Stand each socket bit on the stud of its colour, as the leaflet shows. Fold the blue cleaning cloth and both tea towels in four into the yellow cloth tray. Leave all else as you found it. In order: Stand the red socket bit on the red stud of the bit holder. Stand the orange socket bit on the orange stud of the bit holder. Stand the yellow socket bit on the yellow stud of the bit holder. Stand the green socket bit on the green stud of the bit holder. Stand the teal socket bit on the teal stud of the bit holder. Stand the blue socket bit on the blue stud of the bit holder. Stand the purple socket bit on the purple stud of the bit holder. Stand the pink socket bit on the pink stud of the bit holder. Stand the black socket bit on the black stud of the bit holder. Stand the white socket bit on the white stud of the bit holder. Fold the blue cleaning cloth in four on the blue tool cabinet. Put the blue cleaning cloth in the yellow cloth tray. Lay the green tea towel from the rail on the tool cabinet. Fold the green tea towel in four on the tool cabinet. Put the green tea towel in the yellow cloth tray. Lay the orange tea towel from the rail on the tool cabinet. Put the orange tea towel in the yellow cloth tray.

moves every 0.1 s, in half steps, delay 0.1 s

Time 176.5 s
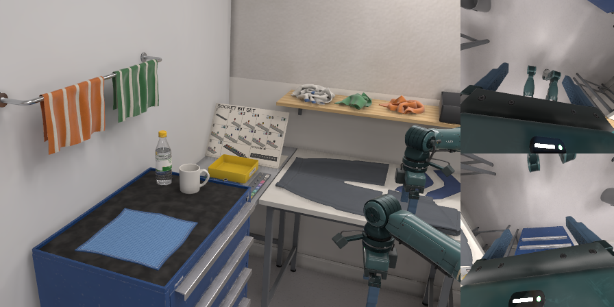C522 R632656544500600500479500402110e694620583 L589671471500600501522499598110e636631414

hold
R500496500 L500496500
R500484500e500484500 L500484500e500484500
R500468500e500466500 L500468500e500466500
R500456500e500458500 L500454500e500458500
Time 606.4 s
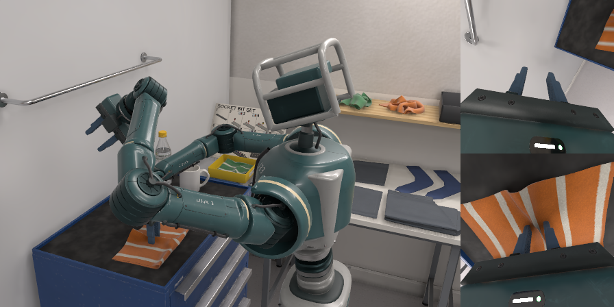C522 R447700565499600500529500596026e501631616 L421600522429564528559577476040e465595438

hold
hold
R501506502500500500497
hold
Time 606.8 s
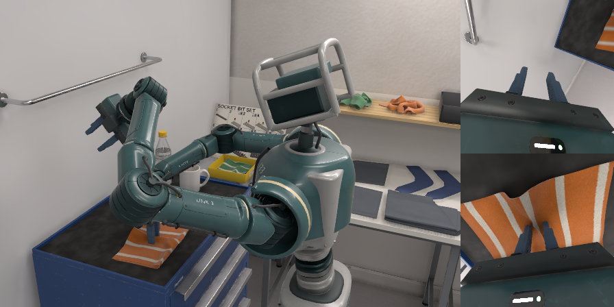C522 R447700565500600501529499596023e501631615 L421600522429564528559577476040e465595438

hold
R501506502499500498497
hold
hold
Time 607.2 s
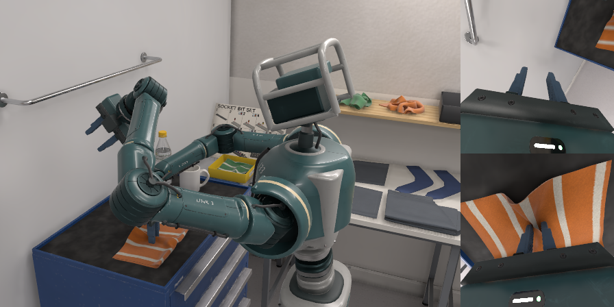C522 R447700565500600500529500596017e501631616 L421600522429564528559577476040e465595438

R501506502500500500497
hold
hold
R501506502502500499495
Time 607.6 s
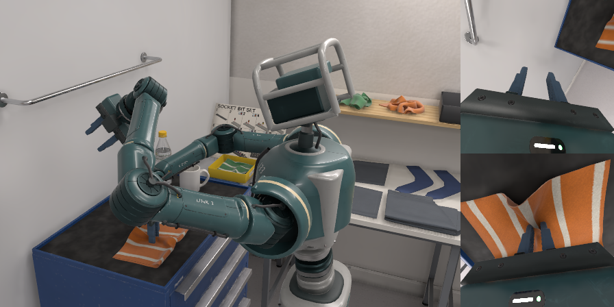C522 R447700565500600500529500596015e501631616 L421600522429564528559577476040e465595438

hold
hold
R501506502500502500497
R501506502500502500497
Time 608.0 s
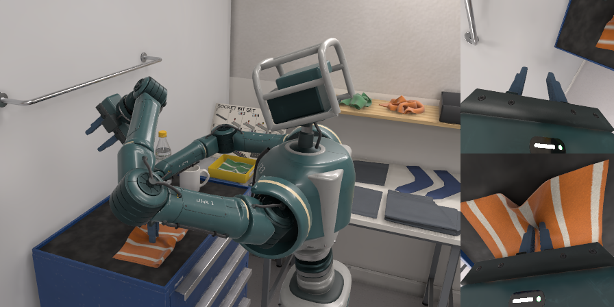C522 R447700565500600500529500596011e501631615 L421600522429564528559577476040e465595438

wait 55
R501502502
R501500502
R500498500500500500495
hold
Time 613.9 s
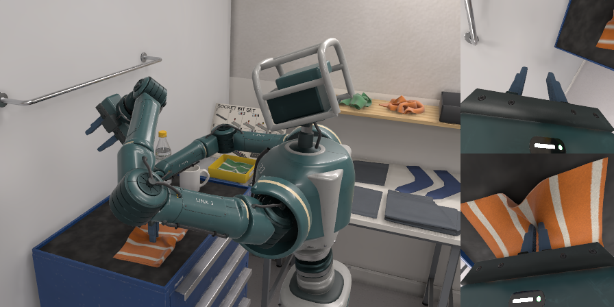C522 R447699565500600500530500595005e501631616 L421600522429564528559577476040e465595438

hold
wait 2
R500496500
R500492500
R500488500
